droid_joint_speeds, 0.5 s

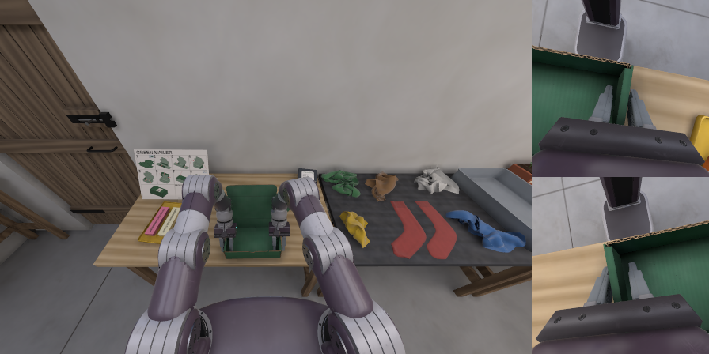R joints -15 76 -9 87 9 53 9, 404 -68 29, -46 0 -89, 2 100 -1, 31. L joints -2 73 -6 92 1 48 0, 404 176 27, -45 0 -90, 1 100 0, 29. Torso joints 765. Base. Camera 23 -2 846, 73 -1 -69, -1 -100 0

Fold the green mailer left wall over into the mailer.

[-0.03, -0.24, 0.04, 0.28, -0.01, -0.28, 0.01, 0.67, -0.01, -0.24, 0.05, 0.26, -0.01, -0.27, 0.01, 0.68, 0.001, 0.000, 0.000, 0.000]
